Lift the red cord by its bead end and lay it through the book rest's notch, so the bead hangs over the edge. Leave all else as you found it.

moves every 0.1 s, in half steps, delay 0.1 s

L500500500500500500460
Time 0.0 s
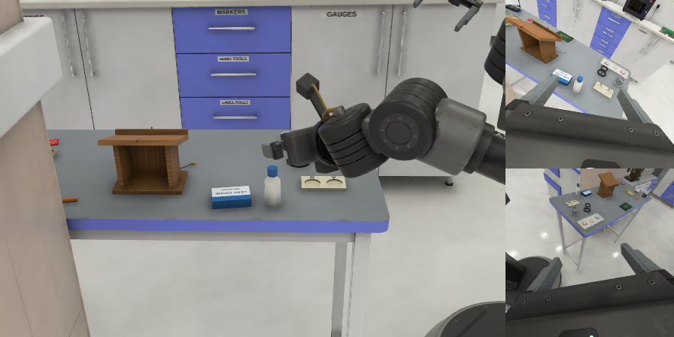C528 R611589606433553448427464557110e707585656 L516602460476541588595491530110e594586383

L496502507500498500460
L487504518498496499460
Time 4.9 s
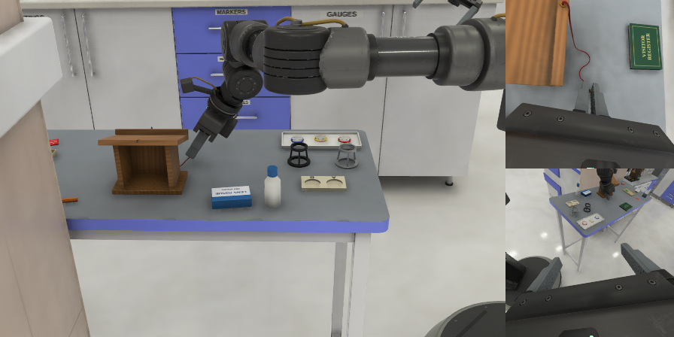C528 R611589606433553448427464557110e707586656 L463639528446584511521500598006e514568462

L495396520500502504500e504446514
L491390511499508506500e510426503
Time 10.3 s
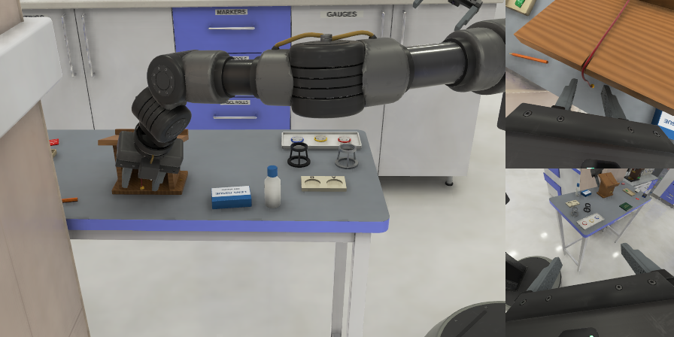C528 R611589606433553448427464557110e707585656 L443636487467585542594527520045e523566434

L525456468503494499500
L534438464506486501500
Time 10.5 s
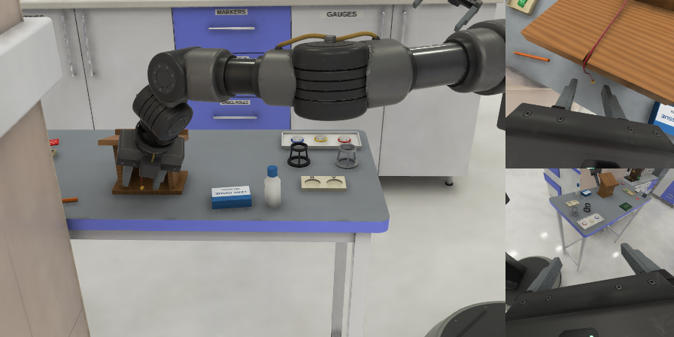C528 R610589606433553448427464557110e707585656 L444633485467585542594527520045e524566432

L545426466509478501500
L550422473511474502500
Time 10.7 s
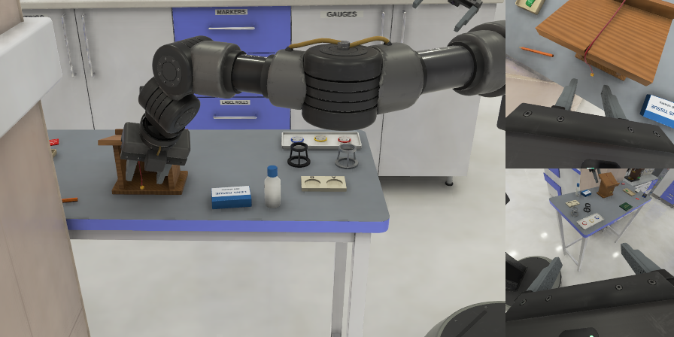C528 R610589606433553448427464557110e707585656 L447628482465584542593527525045e527567426

L549426480511474502500
L543436486511478502500
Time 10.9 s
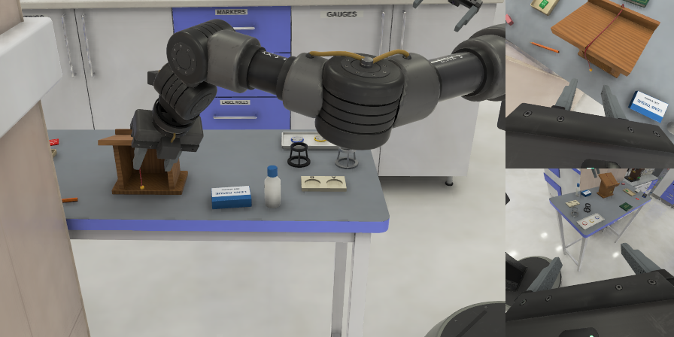C528 R611589606433553448427464557110e707585656 L452619478460582542590526534045e532570419

L537446491508482502500
L528458495504488500500
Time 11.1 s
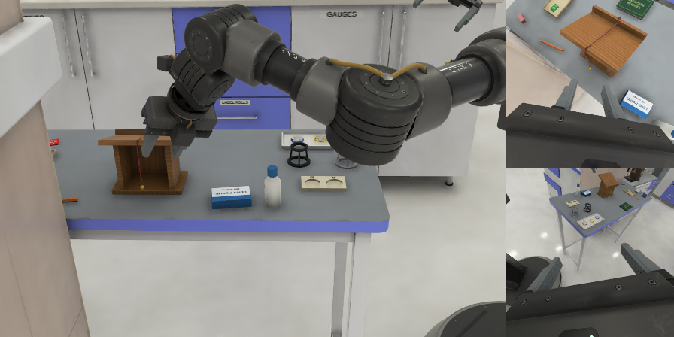C528 R611589606433553448427464557110e707585656 L457611476455579542586525544045e536573414

L520470498503492499500
L512482500
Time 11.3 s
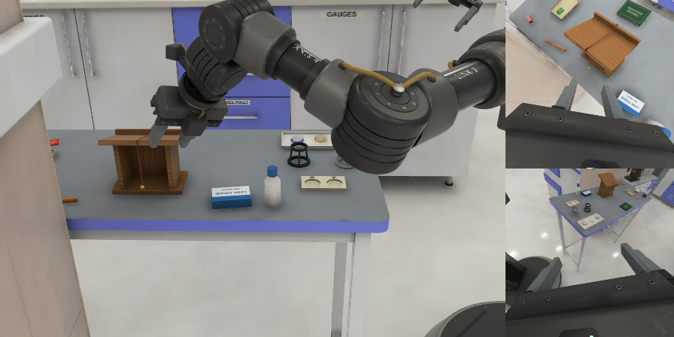C528 R611589606433553448427464557110e707585656 L460608476454579541584525547045e536574414

hold
hold
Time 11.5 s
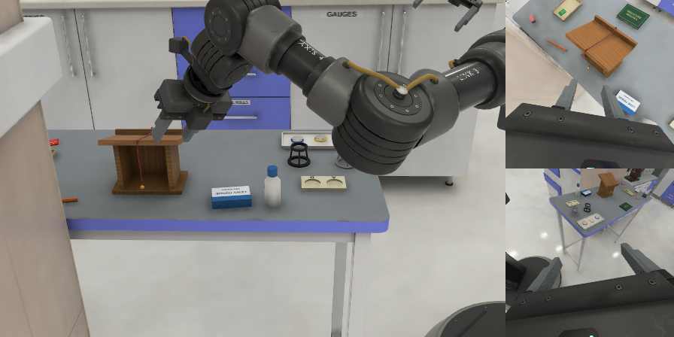C528 R611589606433553448427464557110e707585656 L461606476453578541584525549045e537574413

hold
hold
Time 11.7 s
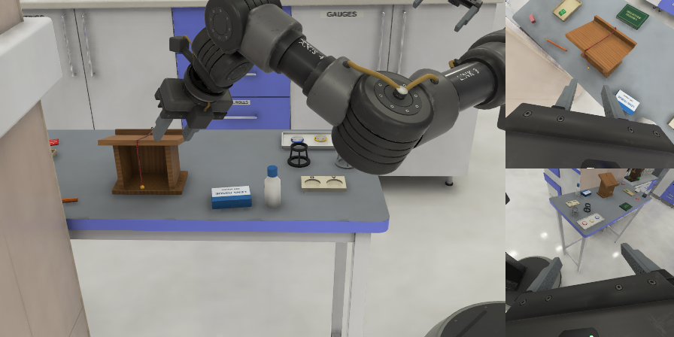C528 R611589606433553448427464557110e707585656 L461606476453578541584525549045e537574413

hold
hold
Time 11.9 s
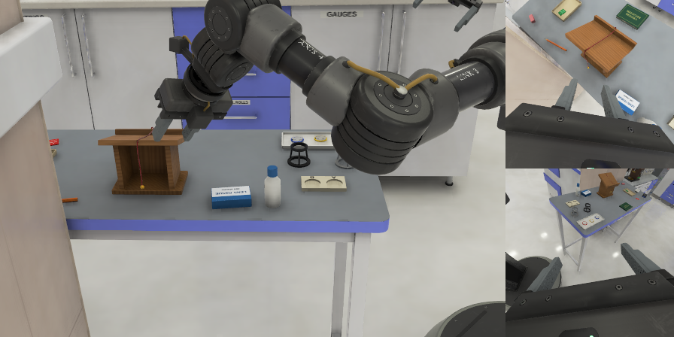C528 R611589606433553448427464557110e707585656 L461606476453578541584525549045e537574413

hold
hold
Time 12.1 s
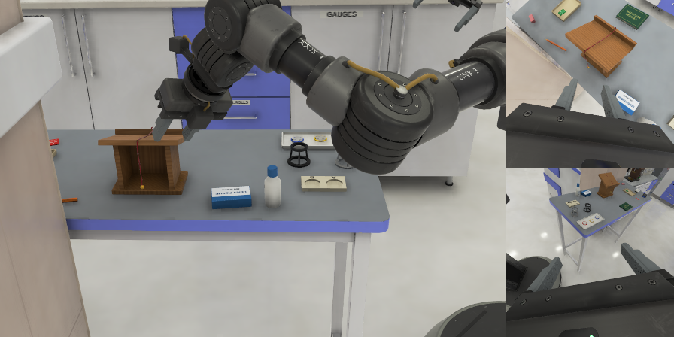C528 R611589606433553448427464557110e707585656 L461606476453579541584525549045e537574413

hold
hold
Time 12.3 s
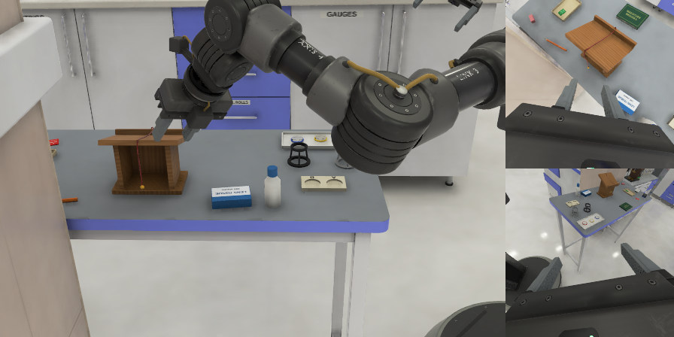C528 R611589606433553448427464557110e707585656 L461606476453579541584525549045e537574413

hold
hold
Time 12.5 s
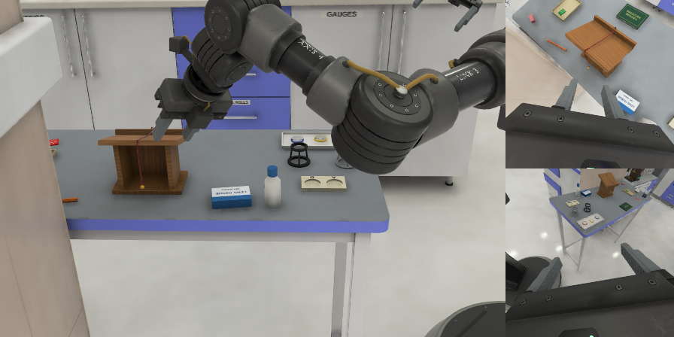C528 R611589606433553448427464557110e707585656 L461606476453579541584525549045e537574413

hold
hold
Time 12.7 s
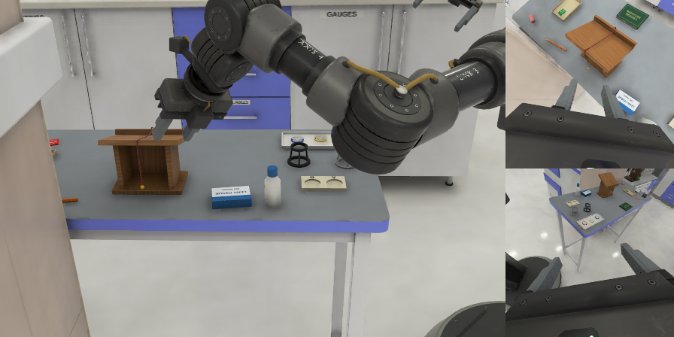C528 R611589606433553448427464557110e707585656 L461606476453579541584525549045e537574413

hold
hold
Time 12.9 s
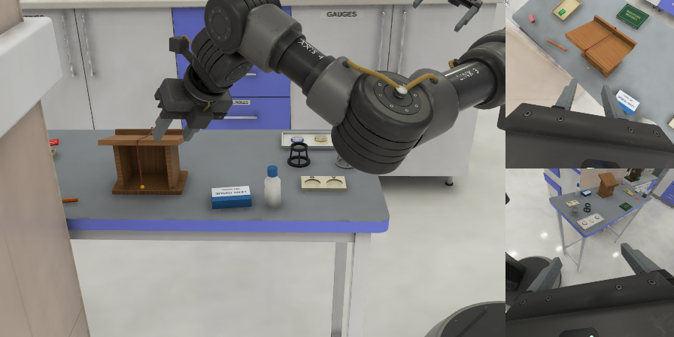C528 R611589606433553448427464557110e707585656 L461606476453579541584525549045e537574413

hold
hold
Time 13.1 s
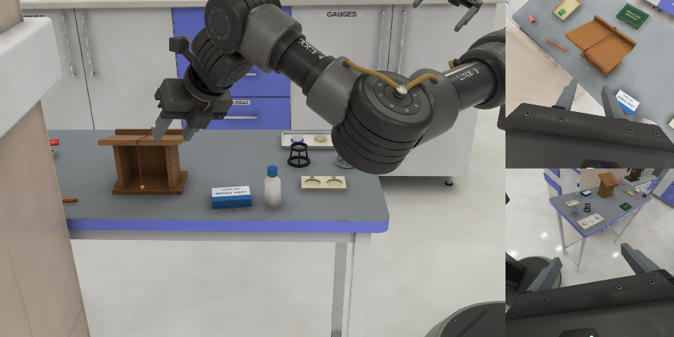C528 R611589606433553448427464557110e707585656 L461606476453579541584525549045e537574413

done
